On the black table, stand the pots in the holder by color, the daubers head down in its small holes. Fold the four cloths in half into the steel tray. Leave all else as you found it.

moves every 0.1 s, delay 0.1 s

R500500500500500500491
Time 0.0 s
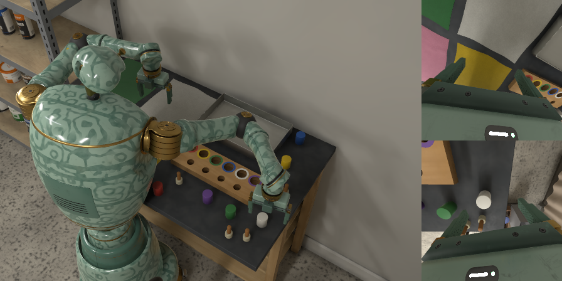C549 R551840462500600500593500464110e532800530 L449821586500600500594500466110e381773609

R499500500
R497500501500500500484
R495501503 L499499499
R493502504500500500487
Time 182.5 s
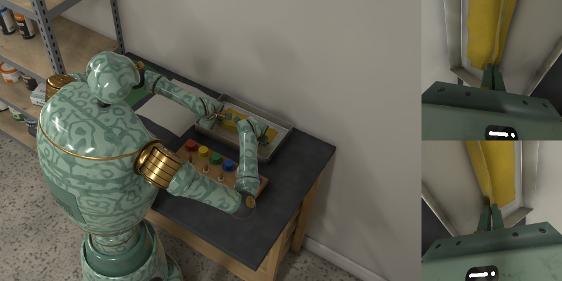C549 R555851557532582547546443568006e528821461 L513852585532582547454557432003e431797591

L498502498
hold
R500499499
hold
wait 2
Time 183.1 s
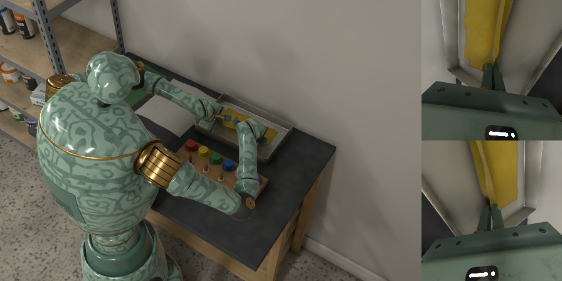C549 R554852556532582547546443568006e528821460 L512852585532582547454557432003e431798591

R499499499 L499499499
R499499498 L498499498
R498499497 L498499497
R497499496501500499500 L497500496
R497499495 L497500496
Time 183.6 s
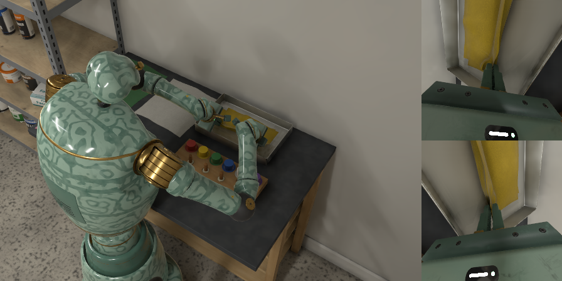C549 R554851555532582547546443568006e528821459 L512852584532582547454557432003e430798591

R497499495500500500500 L496499496
R496499495 L496499495
R496499495 L496499495
R497499495 L497499495501500500500
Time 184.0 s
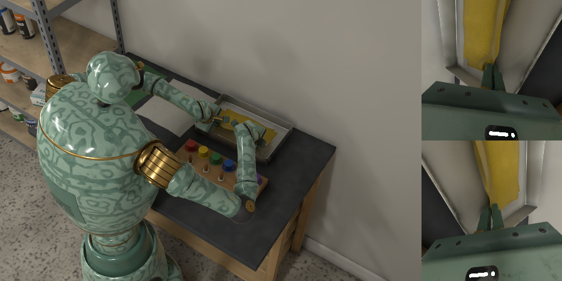C549 R552851553532582548546442568006e528821457 L510852582532582547454557432003e430798591

R498499495 L497499496
R498500496 L497499496
R498499497
R498499499 L499500499
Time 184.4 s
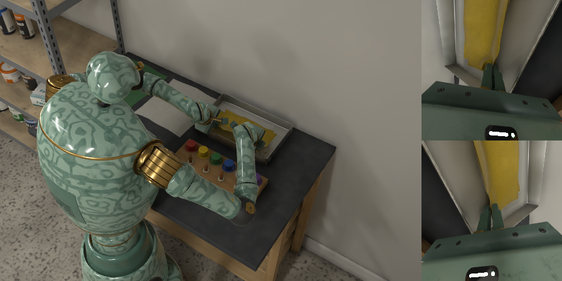C549 R552851551532582548546442568006e528821455 L509852580533582548454558433003e430799591

L499500499
hold
hold
hold
R500499500500500500514 L500499500500500500518
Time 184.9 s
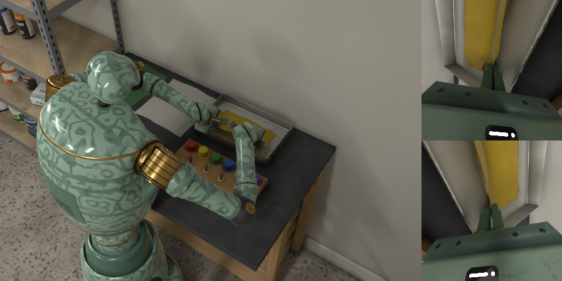C549 R551851551532582548546442568006e528821455 L509852580532582548454558433003e430799591

hold
hold
R499500499
hold
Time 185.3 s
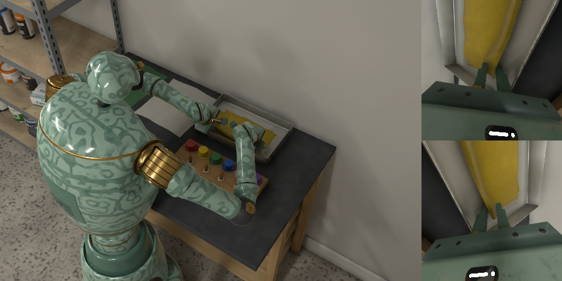C549 R552851551532582548546442568020e528821455 L509852580532582548454558433021e430799591

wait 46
R499498499 L499498499
R498496498 L498496498
R498494497 L497494497
R497492495 L497492495
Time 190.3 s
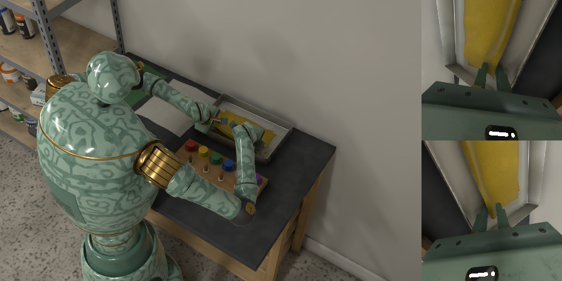C549 R551851551532582548546442568020e528821454 L509851580532582548454558433021e430799592

R496490494 L496490494
R495488493 L495488493
R495486492 L494487492
R494484492500500500510 L494485492500500500510
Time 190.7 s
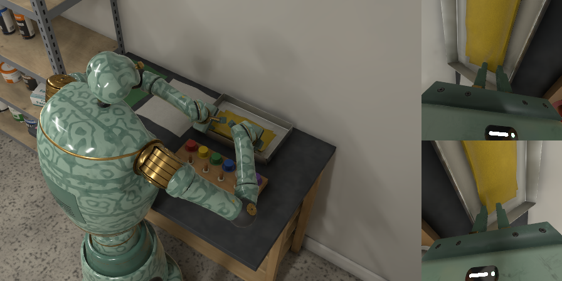C549 R550847549532582548546442568020e529819452 L507848578533582548454558433021e430797592

R496480493 L496480494
R497476496 L497475496
R499471499 L498471498
R500468500 L499469500
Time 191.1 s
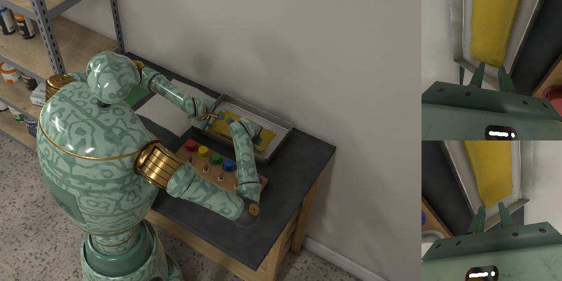C549 R548839546533582548546442568030e531816451 L506840575533582548454558433031e431793593

R500466500e508488510 L500467500
R500468500 L500468500
R499479500 L500479500
hold
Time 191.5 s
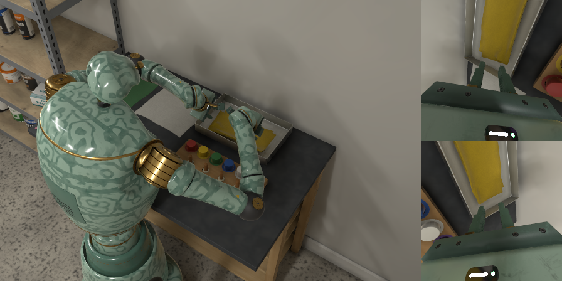C549 R548825546532582548546442567030e535811454 L505826575533582548454558433031e432785595

hold
hold
R496500504499501501503 L494499504499500501503
R492501509497501502507 L487499509497500502506
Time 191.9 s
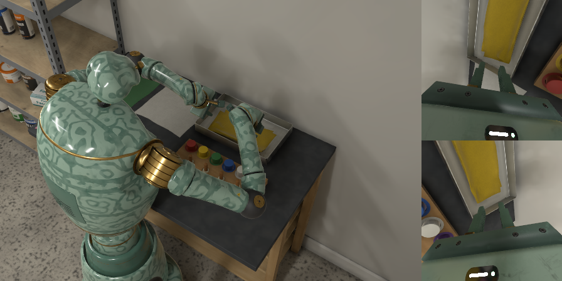C549 R548824546532582548546442568030e536810455 L506825575533582548454558432031e432784595

R488501515495500503500 L481499515495500503500
R486502518494500504506 L477499519494500504505
R483503521494500504500 L472499522494501505500
R481503523493500505507 L469499524493501506505
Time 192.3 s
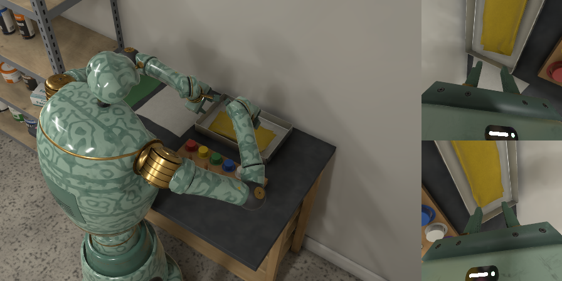C549 R544825551529586542549449571043e536809464 L499824581529586543452552429042e425784601

R479503524492501505500 L468498526492500506500
R480503524492501505506 L468498526492500506505
R480503523492500505500 L467498526492500505500
R480502523492500505506 L467499525492500505505
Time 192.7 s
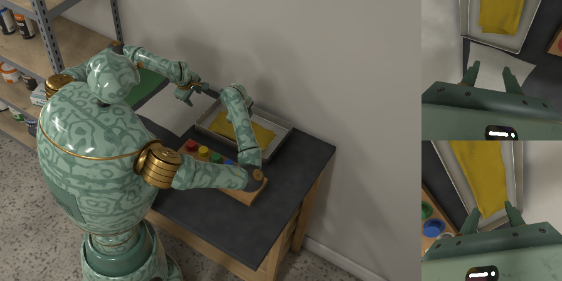C549 R536826562523592533553460575056e535806479 L486824592523592533447540425052e412783610

R480503524493501505500 L467499526492500506500e465501512
R480504524493501506504 L468498526492500506504e468501509
R482507522492500506500 L469499526492500506500
R483509522492500505500 L469500527492500506500
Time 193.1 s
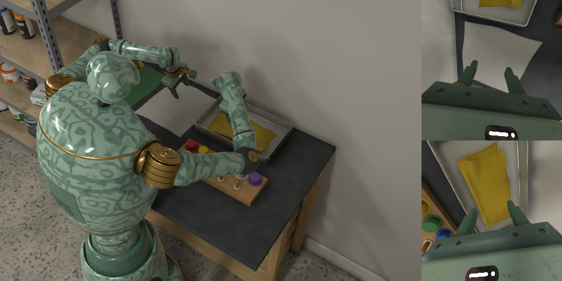C549 R528828572515596522556473578066e531802494 L472824602515596522445527421061e397783615

R485513521493500505500 L470502527492500506500
R487515520493499505500e479500528 L470503528492500506500
R489518519493499505500 L471503528492500506500
R489520518493499505500 L472504528493500505500
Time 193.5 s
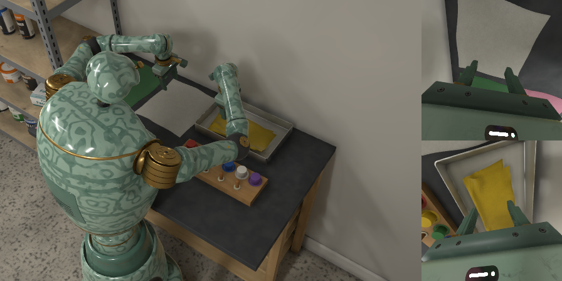C549 R522833581507599510557487581066e524800506 L460824614507599510443513419061e385782617

R491523516494500504500 L476507525494500504500
R493527514495500503500 L480510520495500504500
R496527509 L488511513
R498525505 L494512507
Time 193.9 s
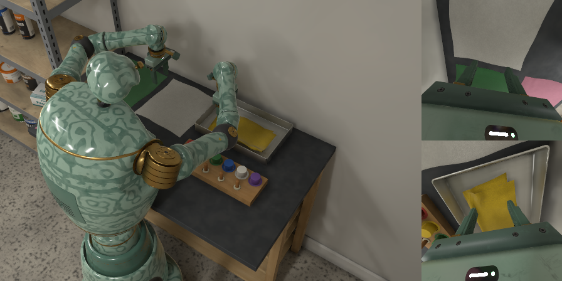C549 R518843588500600500557500582066e514799517 L449827625501600501442501418061e378783617

R500520501 L498510502
R500514500 L499507500
R500507500 L500503500
hold
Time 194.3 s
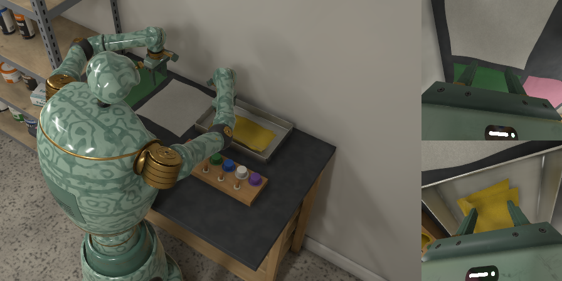C549 R517852589500600500557500582066e511802518 L448832627500600500442500418061e377785617

hold
hold
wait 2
R500501500
R500503500
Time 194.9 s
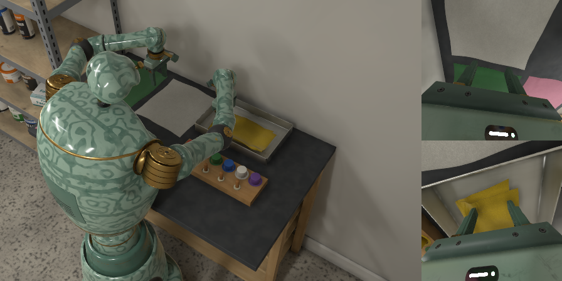C549 R517853589500600500557500582066e511802517 L448832627500600500442500418061e377785617

R500504500
R500504499
R500504499
R500503499
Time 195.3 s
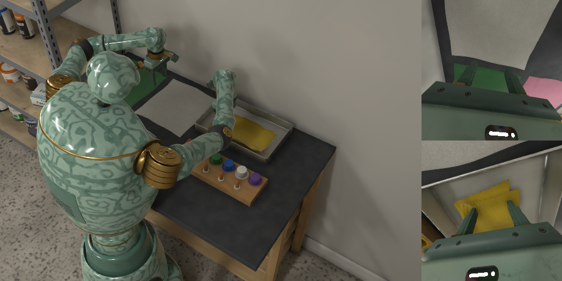C549 R517854590500600500557500582066e510802518 L448832627500600500442500418061e377785617

R499502500
R499503500
R500499500
R500499499
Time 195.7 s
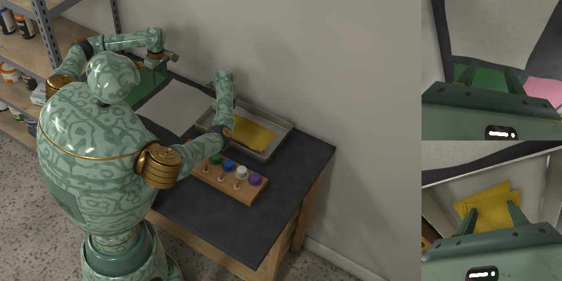C549 R517855590500600500557500582066e510803518 L448832627500600500442500418061e377785617

hold
hold
hold
hold
hold
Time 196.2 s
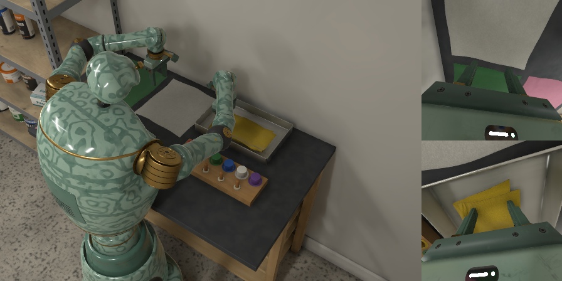C549 R517855589500600500557500582066e510803517 L448832627500600500442500418061e377785617

hold
R500500500
R499501499
R498500499500499500500
R497500499500498500500
R497501499500498500500
R496501498500497500500
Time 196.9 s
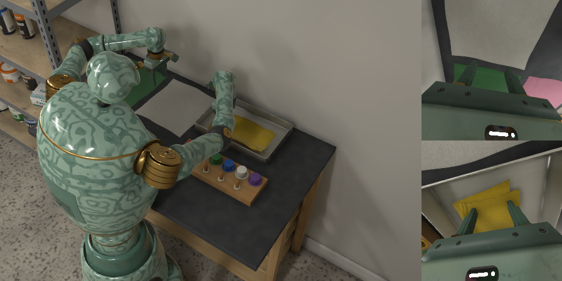C549 R517855589500600500556500583066e510803517 L448832627500600500442500418061e377785617

R496500498500497500500
R495500498500497500500
R495501498500497500500
R495501498500497501500
